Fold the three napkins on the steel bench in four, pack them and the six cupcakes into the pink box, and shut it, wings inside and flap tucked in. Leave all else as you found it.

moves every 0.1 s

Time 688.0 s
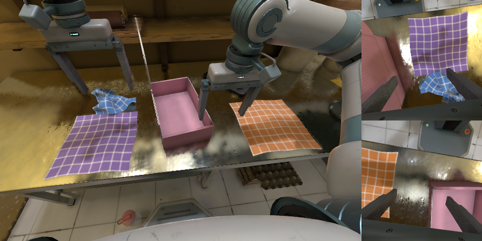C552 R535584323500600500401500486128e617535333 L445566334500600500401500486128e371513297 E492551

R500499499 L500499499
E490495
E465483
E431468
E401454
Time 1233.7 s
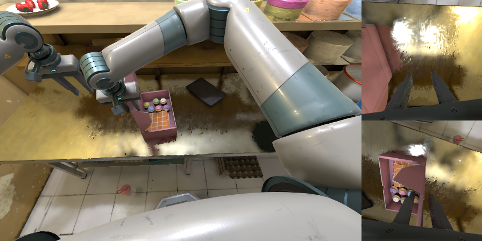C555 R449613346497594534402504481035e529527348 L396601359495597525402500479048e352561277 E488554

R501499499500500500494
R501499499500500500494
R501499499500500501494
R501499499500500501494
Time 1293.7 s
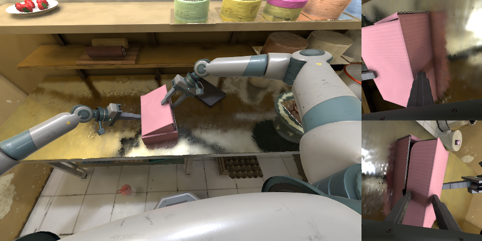C555 R483634370437576487425436485055e602562346 L444650362567562540437576488000e355595263 E488554

hold
R499501499500500501500
R499502499500500502500
R500504499499500503500
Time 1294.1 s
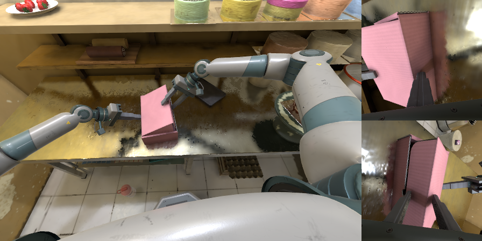C555 R483635370436576487426435485055e602563346 L444650362567562540437576488000e355595263 E488554

R500505499499500504500
R500505499499500504500
R500505499
R500504499
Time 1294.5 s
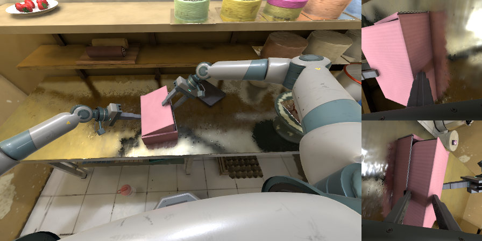C555 R483637370433573486428432485056e603566345 L444650362567562540437576488000e355595263 E488554

R501503499501500499500
R501503499501500496500
R502503500501500493500
R502502499501500491500
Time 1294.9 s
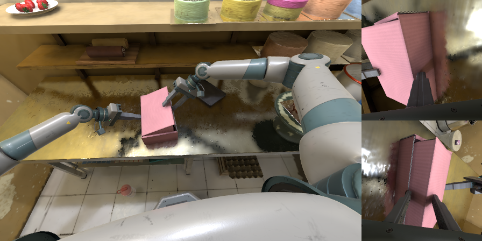C555 R484638370437576487425435485055e603565345 L444650362567562540437576488000e355595263 E488554

R502502500502500491500
R503503500502500490500
R504502500502500490500
R504503500502500489500
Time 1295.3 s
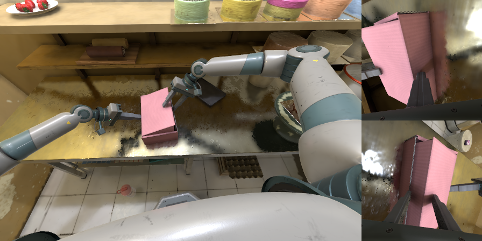C555 R485638370445583489419444484055e599560348 L445650362567562540437576488000e355595263 E488554

R504502500502500489500
R504502500502500489500
R504502500502500490504
R505503500502500492500e484488506
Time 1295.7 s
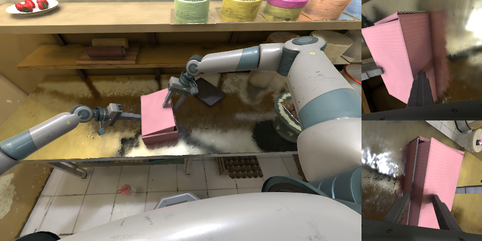C555 R486639371456589491413455482059e594555350 L445650362567562540437576488000e355595263 E488554

R506504500502500493506
R506505501502500494500
R506505501501500495504
R506505500501500496500
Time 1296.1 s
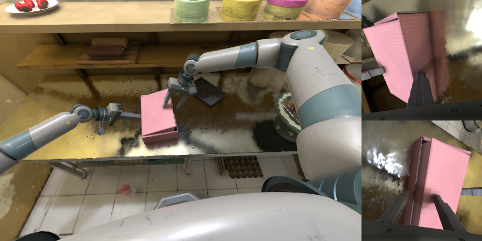C555 R488640371461592492410461482069e591551351 L445649362567562540437576488000e355594263 E488554

R505504500
hold
R503501499500500499500
hold
hold
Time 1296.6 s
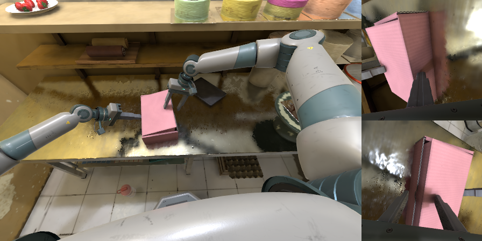C555 R488641371463593492409462482069e591551351 L445649362567562540437576488000e355594263 E488554

hold
R502502499
R502504499
R502507500
R502508500
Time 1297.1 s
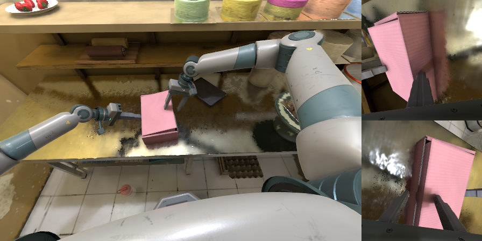C555 R489643371463593492409462482069e590552351 L445649362567562540437576488000e355594263 E488554

R502508500
R502506500
hold
R501501499
